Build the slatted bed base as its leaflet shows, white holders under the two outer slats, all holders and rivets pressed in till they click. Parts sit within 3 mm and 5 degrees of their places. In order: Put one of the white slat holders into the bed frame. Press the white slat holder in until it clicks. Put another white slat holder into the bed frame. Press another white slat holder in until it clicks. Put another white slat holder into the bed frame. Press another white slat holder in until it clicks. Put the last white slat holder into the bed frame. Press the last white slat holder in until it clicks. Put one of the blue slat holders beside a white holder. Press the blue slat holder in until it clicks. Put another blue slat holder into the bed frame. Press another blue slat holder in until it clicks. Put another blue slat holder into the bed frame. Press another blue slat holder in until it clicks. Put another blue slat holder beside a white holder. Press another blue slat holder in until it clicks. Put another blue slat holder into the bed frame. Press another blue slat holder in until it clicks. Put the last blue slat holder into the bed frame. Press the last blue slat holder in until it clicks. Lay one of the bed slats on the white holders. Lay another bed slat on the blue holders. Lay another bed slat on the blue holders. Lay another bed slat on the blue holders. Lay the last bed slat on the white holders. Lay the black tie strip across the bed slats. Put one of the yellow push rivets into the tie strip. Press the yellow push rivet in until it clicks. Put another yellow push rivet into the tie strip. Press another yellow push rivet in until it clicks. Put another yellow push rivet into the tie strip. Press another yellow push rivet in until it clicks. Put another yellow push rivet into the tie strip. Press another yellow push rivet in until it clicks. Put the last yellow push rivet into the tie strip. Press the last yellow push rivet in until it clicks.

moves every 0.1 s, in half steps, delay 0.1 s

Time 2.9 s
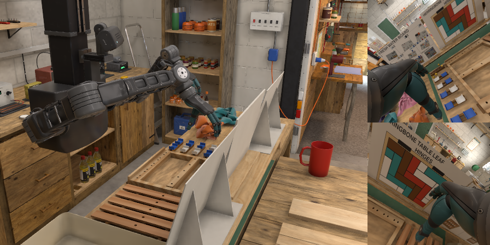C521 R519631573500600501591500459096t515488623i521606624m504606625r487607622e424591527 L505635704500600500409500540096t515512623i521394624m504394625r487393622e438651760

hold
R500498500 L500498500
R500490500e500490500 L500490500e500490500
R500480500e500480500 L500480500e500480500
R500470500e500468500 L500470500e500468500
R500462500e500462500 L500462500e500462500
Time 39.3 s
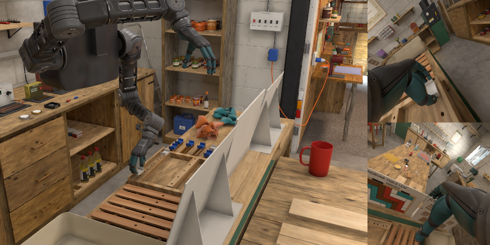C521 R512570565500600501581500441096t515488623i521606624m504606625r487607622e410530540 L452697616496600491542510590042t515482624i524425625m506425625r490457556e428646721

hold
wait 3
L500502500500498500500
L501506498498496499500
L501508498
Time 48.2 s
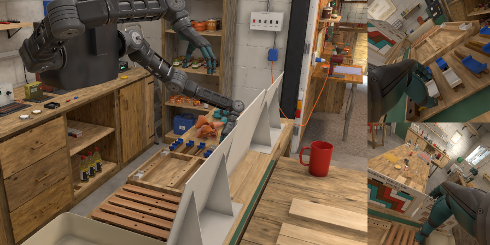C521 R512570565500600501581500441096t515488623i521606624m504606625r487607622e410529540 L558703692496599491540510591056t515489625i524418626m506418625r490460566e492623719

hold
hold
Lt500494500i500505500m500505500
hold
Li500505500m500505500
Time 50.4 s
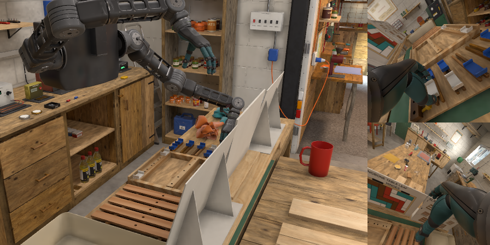C521 R512570565500600501581500441096t515488623i521606624m504606625r487607622e410529540 L558697692496600491540510591042t515482624i524425625m507425625r490458557e490623722

L495452477t502479495r500498499
L488470459
L484486438
L478496419
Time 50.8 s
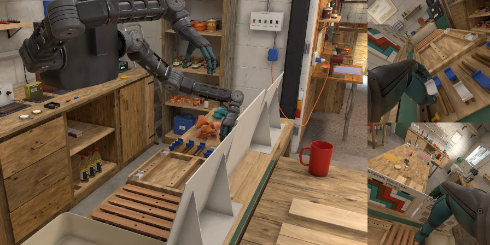C521 R512570565500600501581500441096t515488623i521606624m504606625r487607622e410529540 L556688685496600491540509591042t515482624i524425625m507425625r490457555e487624727

L473500403
L472500393
L471500391
L471500391
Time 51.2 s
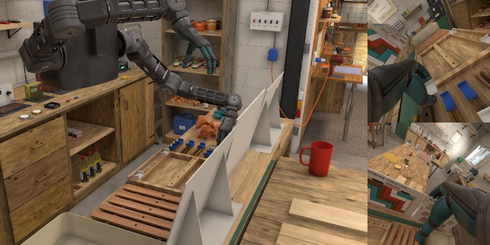C521 R512570565500600501581500441096t515488623i521606624m504606625r487607622e410529540 L550688665496600491540509591042t515482624i524425625m507425625r490456555e484628723

L470500390
L470500390
L470500390
L471500391
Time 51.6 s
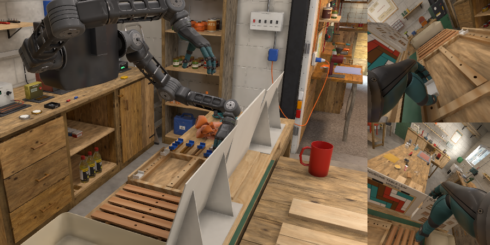C521 R512570565500600501581500441096t515488623i521606624m504606625r487607622e410529540 L544688642496600491540509591042t515482624i524425625m507425625r490456555e484632714

L471500391
L471500391
L470500390
L470500390498502499500
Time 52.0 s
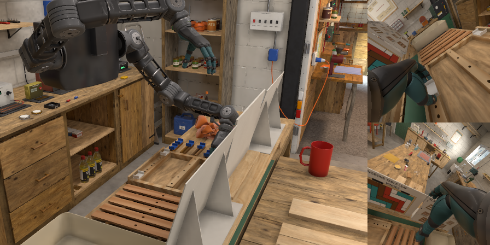C521 R512570565500600501581500441096t515488623i521606624m504606625r487607622e410529540 L538689620496600491540509591042t515482624i524425625m507425625r490456555e484635702

L470500390
L471500395
L473500403
L477502417
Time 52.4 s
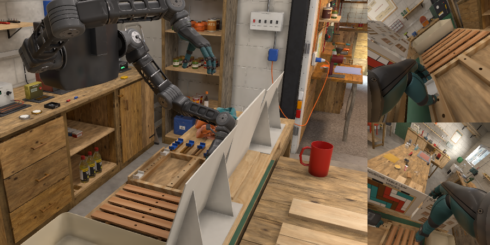C521 R512570565500600501581500441096t515488623i521606624m504606625r487607622e410529540 L532689597496600491541510591042t515482624i524425625m507425625r490456555e484635687

L481508430
L485518448
L491532467
L494538483
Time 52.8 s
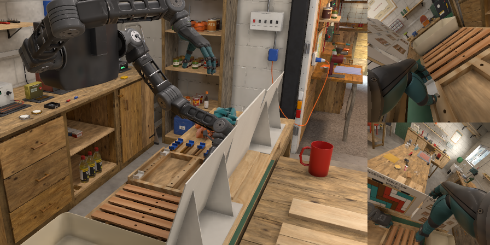C521 R512570565500600501581500441096t515488623i521606624m504606625r487607622e410529540 L528691584496600491541510591042t515482624i524425625m507425625r490456555e484632675

L497532494500500500500
L499520497
hold
hold
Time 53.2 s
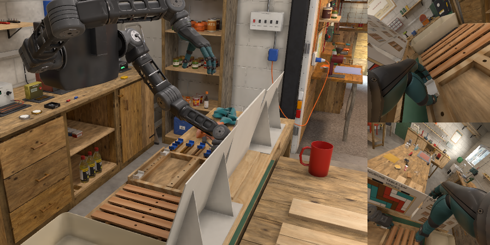C521 R512570565500600501581500441096t515488623i521606624m504606625r487607622e410529540 L528697582496599491541510591042t515482624i524425625m507425625r490456555e484631671

hold
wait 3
Lt503479496m499510498
hold
hold
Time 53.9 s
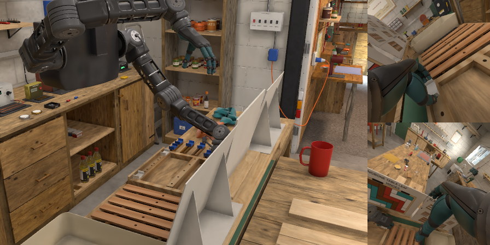C521 R512570565500600501581500441096t515488623i521606624m504606625r487607622e410529540 L528697582496599491541510591042t516482624i524425625m506425625r490456555e484631671

L502502501
L502502501500502500500
L503502499
L501504498
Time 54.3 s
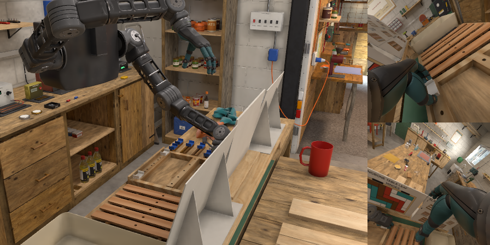C521 R512570565500600501581500441096t515488623i521606624m504606625r487607622e410529540 L528697582496599491541510591042t517482624i524425625m506425625r490456555e484631670

L500508500
L499510502
L500508500t500479495
L500510500
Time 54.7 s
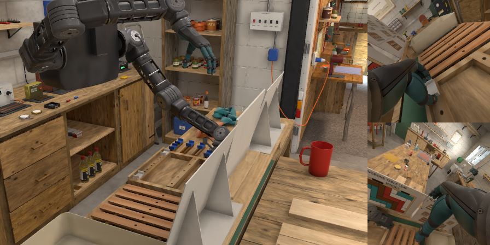C521 R512570565500600501581500441096t515488623i521606624m504606625r487607622e410529540 L528698582496599491541510590042t517482624i524425625m506425625r490456555e484630669

hold
hold
hold
hold
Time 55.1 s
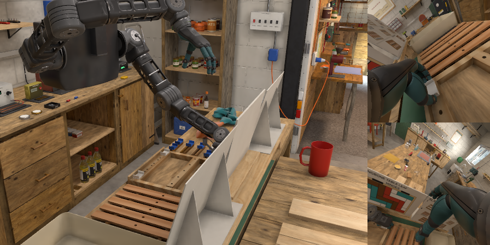C521 R512570565500600501581500441096t515488623i521606624m504606625r487607622e410529540 L528700582496599491541510590042t516482624i524425625m506425625r490456555e484630669

L500504500t501489498i500505499m500505498
L500506500t500499500i500500501m500501500
L500506500t500502500i500498500m500498500
Lt500504500i500496500m500496500
L499492502
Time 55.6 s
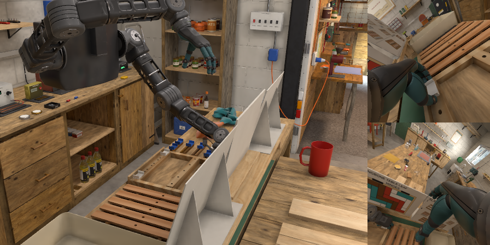C521 R512570565500600501581500441096t515488623i521606624m504606625r487607622e410529540 L528701582496599491541510591045t516484624i524424626m506424626r490456555e484630668

L500480500t500502500i500498500
L497472496r500502504
L495472488t500499500r500501505
L488484473r500501505
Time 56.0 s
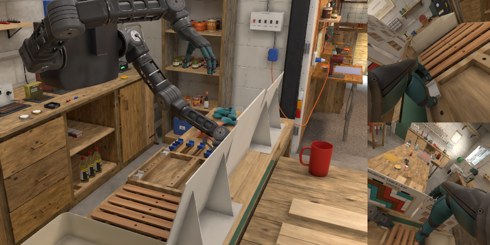C521 R512570565500600501581500441096t515488623i521606624m504606625r487607622e410529540 L528697582496599491541510591051t516486624i524421626m506421625r490457556e484631670

L481498460r500501506
L485512469
L493522487r500502504
L500526500r500501502
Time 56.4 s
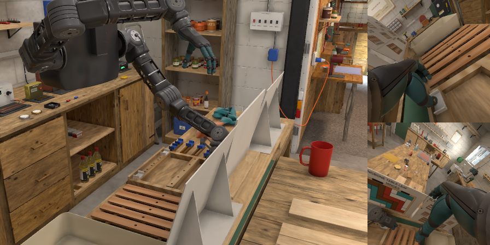C521 R512570565500600501581500441096t515488623i521606624m504606625r487607622e410529540 L525696576496599491541510590050t516486624i524421626m506421625r490459564e483629666

L500524500
L500522500
L499522502t499500500
L496526503
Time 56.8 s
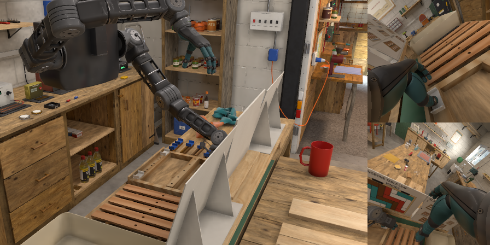C521 R513570565500600501581500441096t515488623i521606624m504606625r487607622e410529540 L526700575496599491541510591050t518486624i524421626m506421625r490460566e483628663

L495526504499502502500t495499501
Lt493499501
hold
Lt490499500
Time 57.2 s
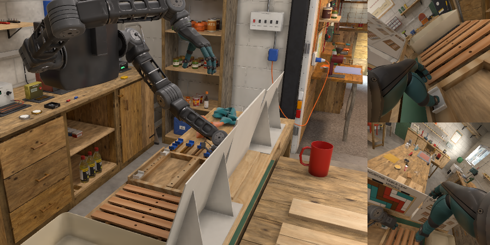C521 R513570565500600501581500441096t515488623i521606624m504606625r487607622e410529540 L526700575496600492541509591051t521486624i524421626m506421625r490460566e484626661

Lt489498500
Lt488498500
L493516508t487498500
L493504508t487498500
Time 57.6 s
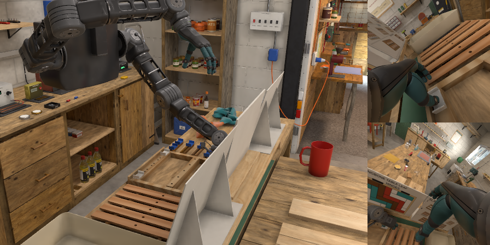C521 R513570565500600501581500441096t515488623i521606624m504606625r487607622e410530540 L526700575496600493541508591051t520486624i524421626m506421625r490460566e484627661

L494490506t487498500
L501474503t489499499
L503462504t501500500
L501462510t507504500i500497500m500497500
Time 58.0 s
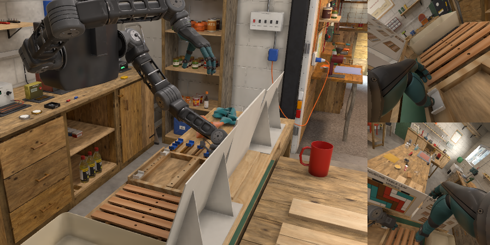C521 R512570565500600501581500441096t515488623i521606624m504606625r487607622e410530540 L525698576496600491542510590049t507484624i524421626m506421625r490460566e483629664

L501472523t508505500
L505480537
L508490559
L512496577
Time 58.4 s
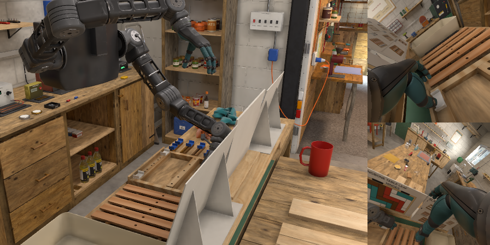C521 R512570565500600501581500441096t515488623i521606624m504606625r487607622e410529540 L526692580496599491542510590056t514488624i524418626m506418625r490460566e483632671

L514502595t501500500
L516502604
L515502609
L517500610
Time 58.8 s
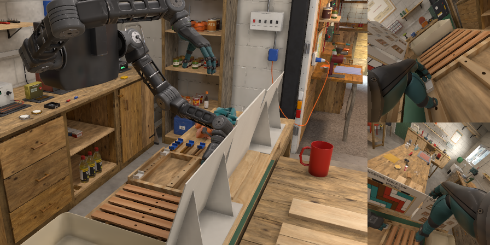C521 R512570565500600501581500441096t515488623i521606624m504606625r487607622e410529540 L528691598496599491542510590056t515489624i524418626m506418625r490460566e482636687

L517500610
L515500609
L515502609
L516502607
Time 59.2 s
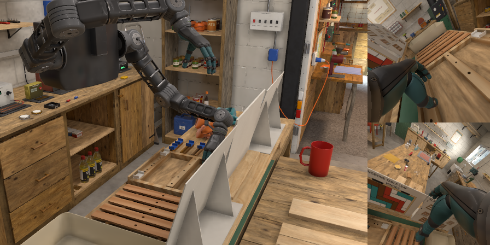C521 R512570565500600501581500441096t515488623i521606624m504606625r487607622e410529540 L532691621496599491542510590056t515489624i524418626m506418625r490460566e480637704

L516500607
L515500609
L515500609
L517502610
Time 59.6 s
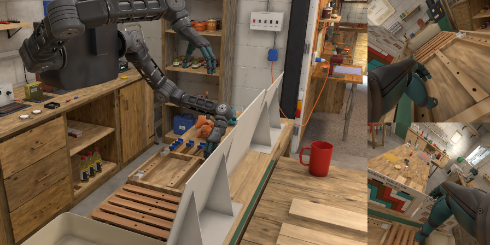C521 R512570565500600501581500441096t515488623i521606624m504606625r487607622e410529540 L535691644496599490542511590056t515489624i524418626m506418625r490460566e478635718

L517502610503498499500
L515502609
L515500609
L516500607
